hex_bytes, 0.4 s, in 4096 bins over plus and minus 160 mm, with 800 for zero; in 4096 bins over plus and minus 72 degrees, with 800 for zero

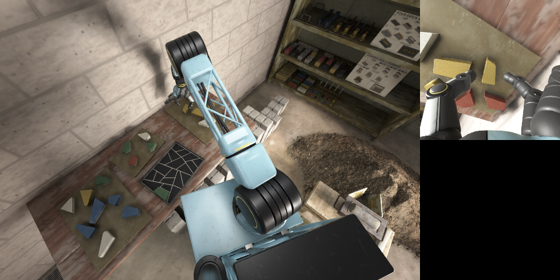R -185 925 858, -3 100 0, -95 -2 30, 59, tips 0 -42 175, 30 125 157, 0 40 178, -30 125 157. Base. Camera 1023, 0 85 52, 100 0 0

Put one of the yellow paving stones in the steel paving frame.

72781886680780083E9C3800800800800800800800800800800800800800800800
